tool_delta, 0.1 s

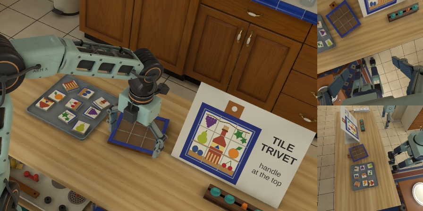R 58 913 775, 0 100 0, 84 0 -54, 138. Base. Camera 1223, 10 70 71, 99 -14 0

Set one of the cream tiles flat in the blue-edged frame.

R501498500500500500500 B510519500
